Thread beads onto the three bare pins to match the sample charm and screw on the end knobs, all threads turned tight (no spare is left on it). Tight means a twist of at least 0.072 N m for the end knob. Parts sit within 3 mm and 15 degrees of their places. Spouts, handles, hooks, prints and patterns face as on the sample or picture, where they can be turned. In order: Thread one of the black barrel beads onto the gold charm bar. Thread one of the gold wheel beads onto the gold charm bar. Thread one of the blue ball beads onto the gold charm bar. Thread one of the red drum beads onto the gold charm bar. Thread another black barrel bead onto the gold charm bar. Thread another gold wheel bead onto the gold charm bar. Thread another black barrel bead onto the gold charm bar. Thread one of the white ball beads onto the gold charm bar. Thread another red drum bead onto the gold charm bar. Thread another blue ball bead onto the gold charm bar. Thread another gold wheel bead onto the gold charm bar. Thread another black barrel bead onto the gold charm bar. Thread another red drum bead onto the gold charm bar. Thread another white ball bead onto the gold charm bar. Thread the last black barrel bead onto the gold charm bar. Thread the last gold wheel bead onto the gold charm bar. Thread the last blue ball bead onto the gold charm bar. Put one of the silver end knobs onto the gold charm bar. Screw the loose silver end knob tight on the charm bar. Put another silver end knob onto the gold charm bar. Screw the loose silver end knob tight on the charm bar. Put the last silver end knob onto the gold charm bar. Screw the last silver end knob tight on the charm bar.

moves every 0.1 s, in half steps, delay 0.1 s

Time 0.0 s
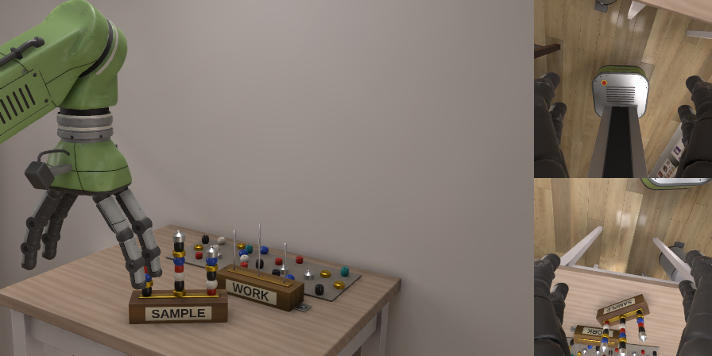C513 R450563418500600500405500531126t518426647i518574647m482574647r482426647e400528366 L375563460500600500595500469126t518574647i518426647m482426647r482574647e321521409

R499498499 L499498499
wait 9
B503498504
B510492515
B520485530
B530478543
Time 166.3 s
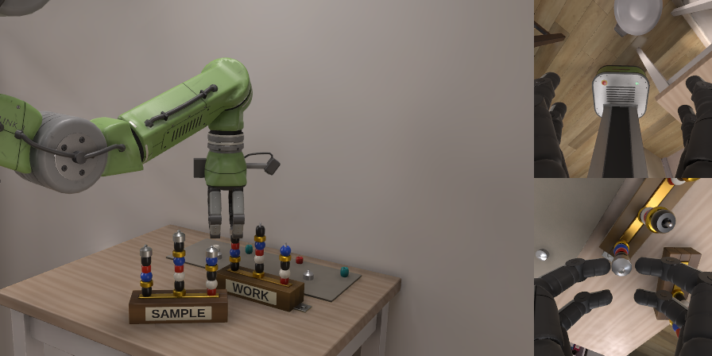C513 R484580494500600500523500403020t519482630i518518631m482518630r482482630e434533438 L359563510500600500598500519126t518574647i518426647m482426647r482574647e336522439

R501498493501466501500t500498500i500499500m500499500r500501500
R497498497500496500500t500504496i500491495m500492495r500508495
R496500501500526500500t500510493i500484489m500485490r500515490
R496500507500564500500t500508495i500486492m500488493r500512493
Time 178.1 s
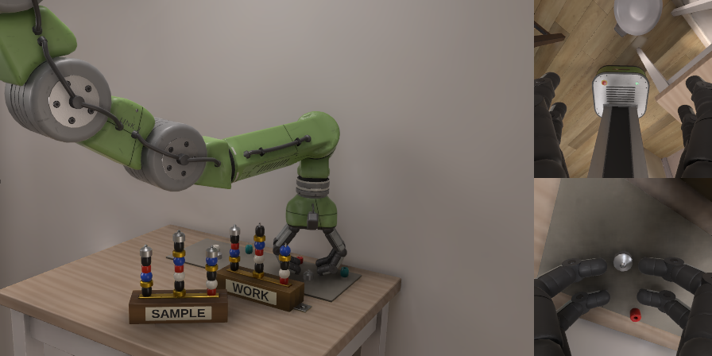C513 R522603512499600500400499502027t519479631i518522630m482522631r482478631e464538461 L359563510500600500598500519126t518574647i518426647m482426647r482574647e336522440

R497504497t500503500i500495500m500495500r500505500
Rt500502500i500495500m500495500r500505500
Rt500503500i500495500m500495500r500505500
Rt500498500i500500501m500495500r500505500
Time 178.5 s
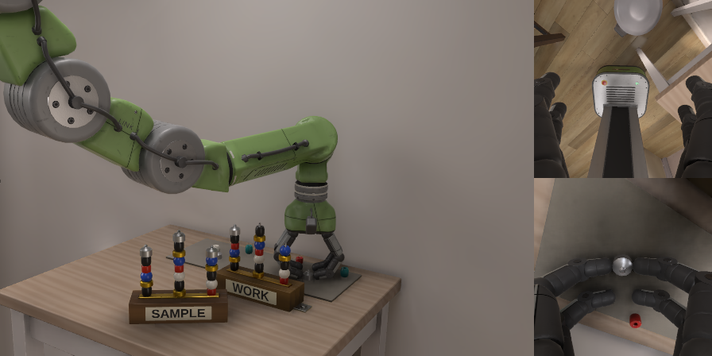C513 R522604512501600500400501502017t519483631i518516630m482516631r482484631e463539461 L359563510500600500598500519126t518574647i518426647m482426647r482574647e336522439

Ri500501500m500495500r500505500
Rm500495500r500505500
Rm500495500r500505500
Rm500495500r500505500
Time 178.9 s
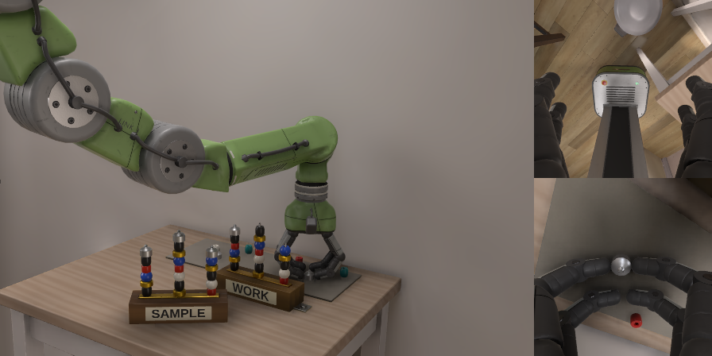C513 R522604512501600500400501502019t519481631i518516631m482510631r482490631e463539461 L359563510500600500598500519126t518574647i518426647m482426647r482574647e336522440

Rt500503499i500498499m500499499r500501499
Rt500506498i500494497m500497497r500504497
Rt500507500i500495500m500497500r500503500
Rt500502500i500499500m500498500r500502500
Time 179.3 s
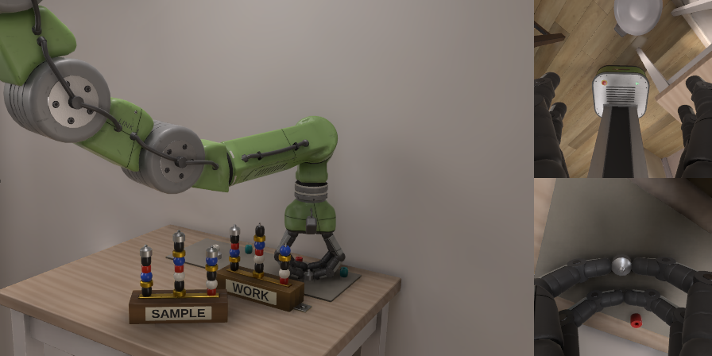C513 R522604512501600500400501502016t519483630i518515630m482507630r482493630e463539461 L359563510500600500598500519126t518574647i518426647m482426647r482574647e336522440

Rt500503499i500495498m500495498r500504498
Rt500505497i500491495m500492495r500508495
R499498499m500492495r500508495
Rt500507496i500490495m500491495r500509495
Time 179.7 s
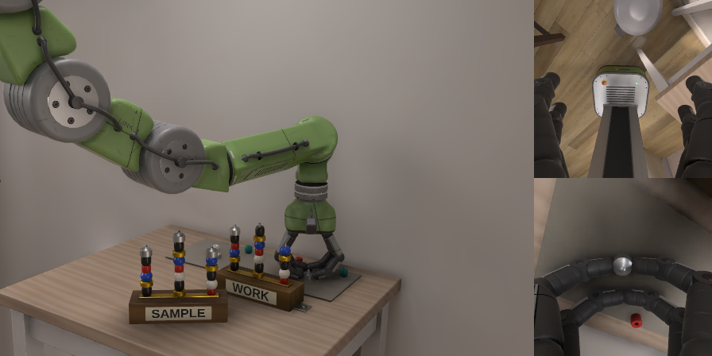C513 R522604512501600500400501502014t519485631i518515631m482506630r482494630e463539461 L359563510500600500598500519126t518574647i518426647m482426647r482574647e336522440

Rt500507497
R499492496i500491496
R497470492500508500500t500506497
R493442482500520500500
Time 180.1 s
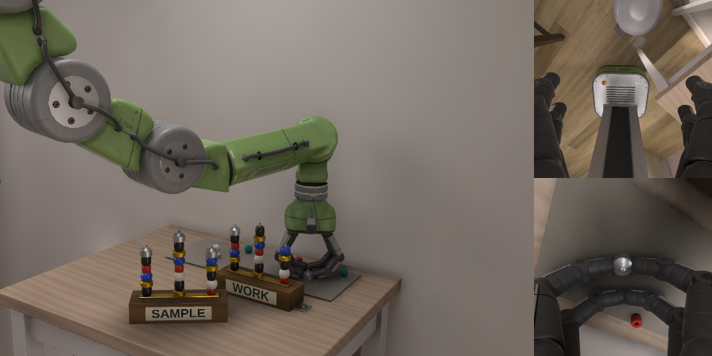C513 R522604512501600500400501502014t519485631i518515630m482506630r482494630e463539460 L359563510500600500598500519126t518574647i518426647m482426647r482574647e336522440

R488420461500542500500
R481410439500564500500
R478410428500574500500
R476420427500576503500
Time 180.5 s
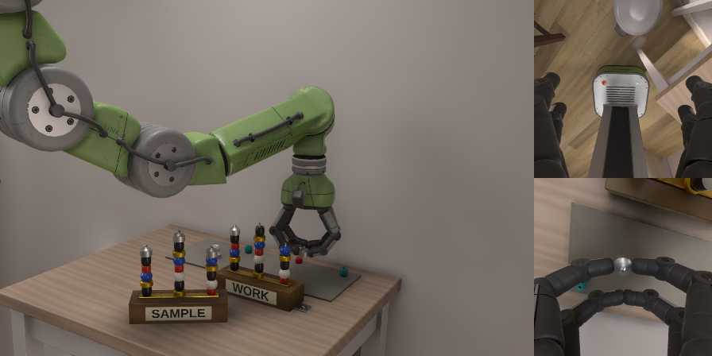C513 R519588504501600500405501532014t519485631i518515630m482506630r482494630e460539455 L359563510500600500598500519126t518574647i518426647m482426647r482574647e336522439

R479438430500572503500
R481456437499564501500
R485484452497548503500
R490506468497532503500
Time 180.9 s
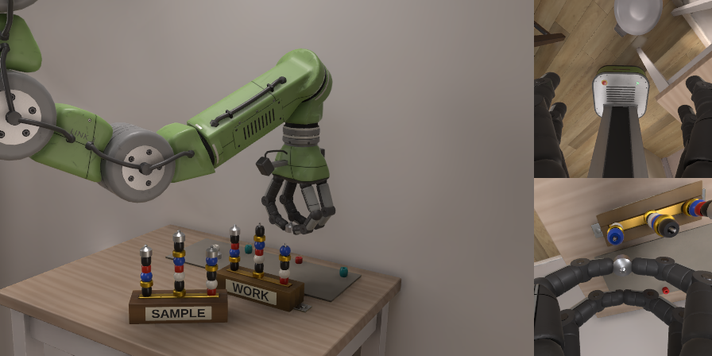C513 R515574489501600501435500576013t519486631i518515630m482506630r482494630e454538447 L359563510500600500598500519126t518574647i518426647m482426647r482574647e337522440

R494508483499516501500
hold
hold
hold
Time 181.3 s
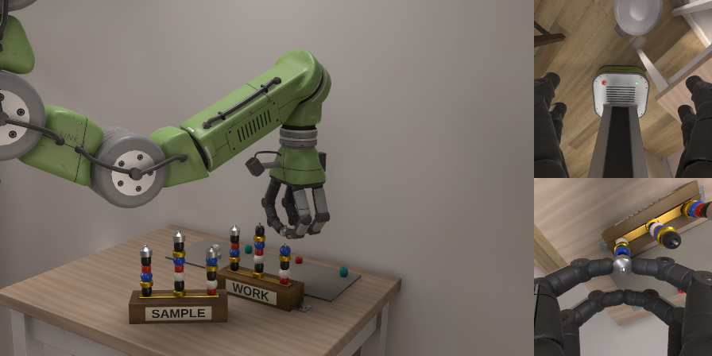C513 R513576485500600500446500584013t519486631i518515630m482506630r482494630e453539445 L359563510500600500598500519126t518574647i518426647m482426647r482574647e337522440

R500508497
R500518497
R499516499
R499510499e497502500
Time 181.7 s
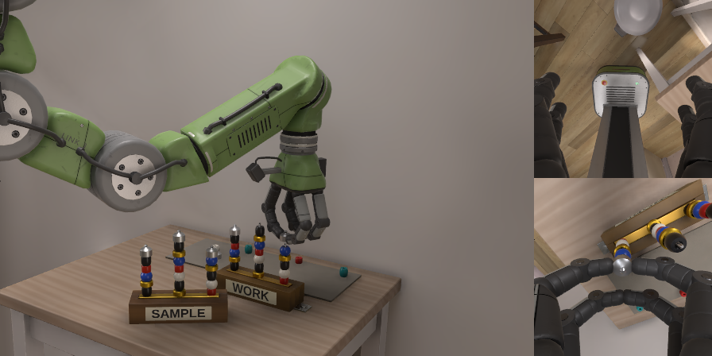C513 R514578485500600500446500584013t519486631i518515630m482506630r482494630e453541445 L359563510500600500598500519126t518574647i518426647m482426647r482574647e336522440

R499508499e497498500
R497508497e497498497
hold
hold
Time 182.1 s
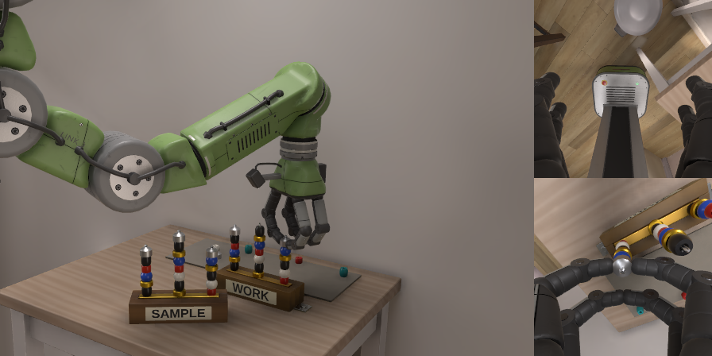C513 R514580485500600500446500584013t519486631i518515630m482506630r482494630e452541445 L359563510500600500598500519126t518574647i518426647m482426647r482574647e336522440

hold
hold
R500500497500510500500
R500500494500526500500
R503500489501558499500
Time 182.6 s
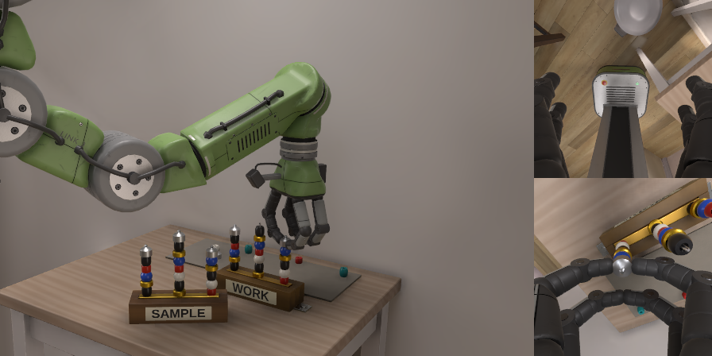C513 R514580485500600500449500586013t519486630i518514630m482506630r482494630e452541445 L359563510500600500598500519126t518574647i518426647m482426647r482574647e336522440

R503500486501590499500
R500500483500604500500
R497500480500608500500
R493500482500608500500
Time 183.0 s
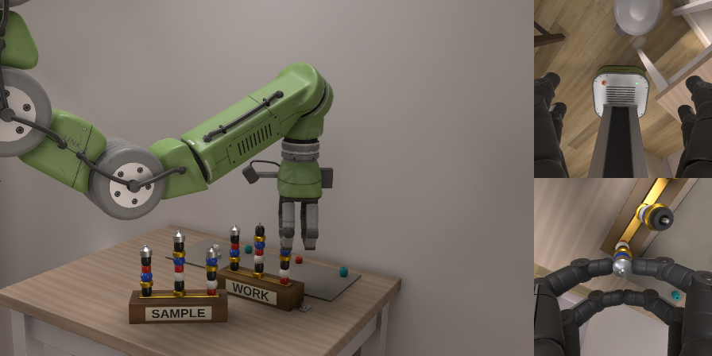C513 R514580483500600500505500600013t519486630i518514630m482506630r482494630e453543444 L359563510500600500598500519126t518574647i518426647m482426647r482574647e336522440

R491500483500608500500
R488498486500608500500
R486500486500606500500
R484500490500606500500
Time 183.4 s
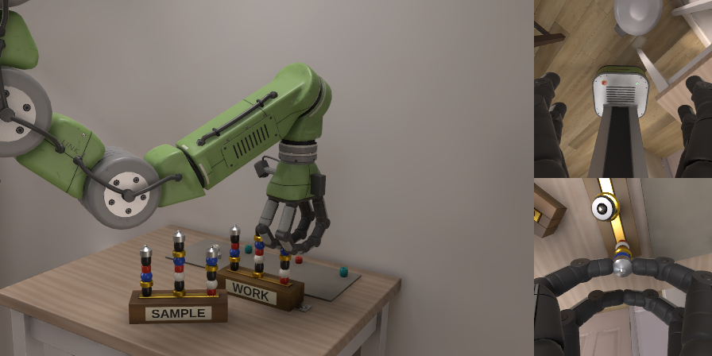C513 R513580479500600500577500564013t519486630i518514630m482506630r482494630e451546442 L359563510500600500598500519126t518574647i518426647m482426647r482574647e336522440

R484500493500602500500
R487500496500572500500
R491500497500538500500t500505498i500494498m500493497r500507497
R497498497500516500500t500501499i500498499m500498499r500502499
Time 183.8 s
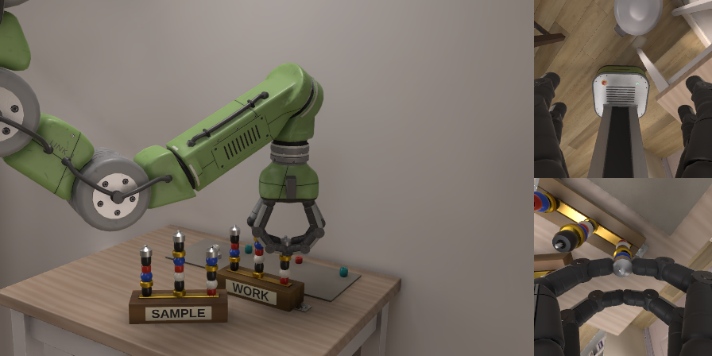C513 R510580478500600500600500500013t519486630i518515630m482506630r482494630e448546441 L359563510500600500598500519126t518574647i518426647m482426647r482574647e336522440

R499498499t500499500i500501500m500501500r500499500
Rt500499500
Rt500498500i500502500m500502500r500498500
Rt500498500i500502500m500502500r500498500
Rt500494501i500506500m500507500r500493500
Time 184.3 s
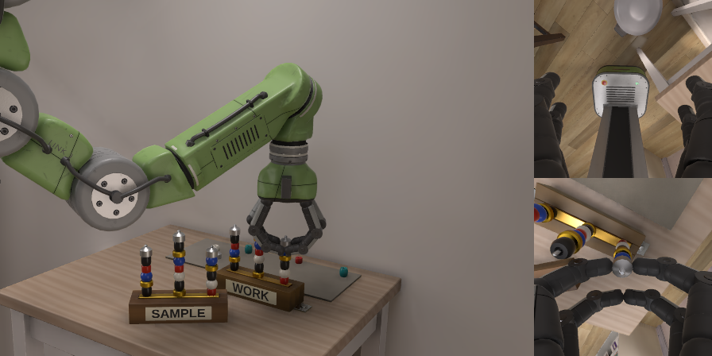C513 R510580478500600500600500493017t519483631i518517630m482508631r482492631e448546441 L359563510500600500598500519126t518574647i518426647m482426647r482574647e336522440

Rt500494500i500507500m500512500r500488500
Rt500497500i500504501
Rt500500499i500500501
Ri500498500
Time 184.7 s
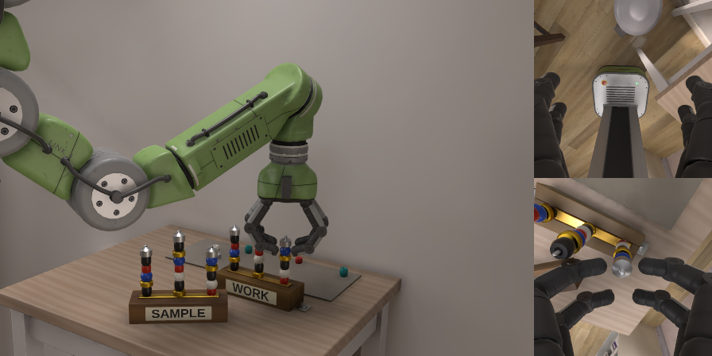C513 R510580478500600500600500493028t519478631i518522631m482518631r482482631e448546441 L359563510500600500598500519126t518574647i518426647m482426647r482574647e336522440

Rt500501500
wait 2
R500496497500490500500
R501494496500474500500
R506496497500442500500
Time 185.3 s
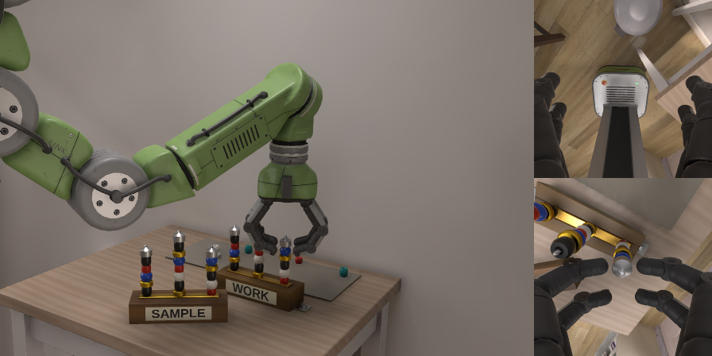C513 R510580478500600500600500496025t519479631i518521630m482520631r482480631e448545441 L359563510500600500598500519126t518574647i518426647m482426647r482574647e336522440

R513498501500410500500
R514498505500396500500
R513498507500394500500
R510498510500394500500
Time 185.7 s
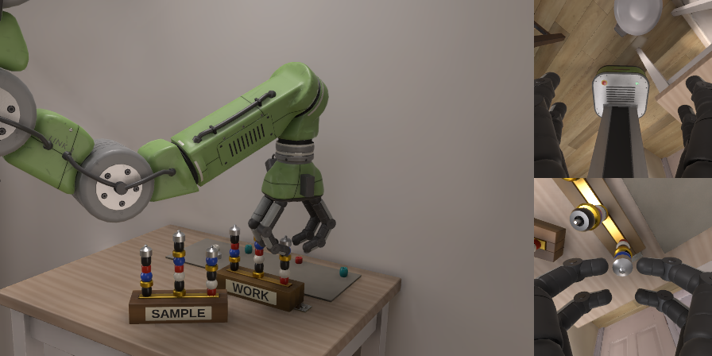C513 R512580479500600500585500553025t519479631i518521630m482520631r482480631e450543441 L359563510500600500598500519126t518574647i518426647m482426647r482574647e336522440

R507496513501396499500
R504496513501396499500
R502498513500394500500t500503500i500497500m500497500r500503500
R497498514500394500500t500505500i500495500m500495500r500505500
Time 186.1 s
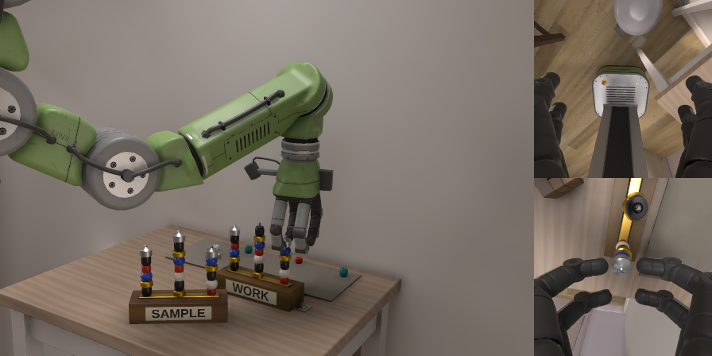C513 R514580482500600500520500598025t519479631i518521630m482520631r482480631e451539443 L359563510500600500598500519126t518574647i518426647m482426647r482574647e336522440

R495498514500400500500m500495500r500505500
R494498509500430500500t500504500i500495500m500495500r500505500
R496498501501464499500t499500500
R497498497501494499500t500503497i500492496m500492496r500508496
